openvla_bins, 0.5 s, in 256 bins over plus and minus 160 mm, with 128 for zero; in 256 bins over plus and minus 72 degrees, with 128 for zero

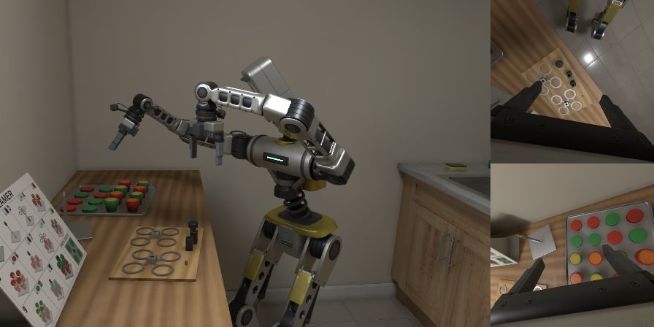R -517 -65 1648, -53 84 -9, -24 -5 97, 110. L -126 -18 1341, -4 97 24, 73 20 -66, 110. Base. Camera 607, 4 -97 -24

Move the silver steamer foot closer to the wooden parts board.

129 110 115 142 113 138 255 128 128 128 128 128 128 255 128 128 128
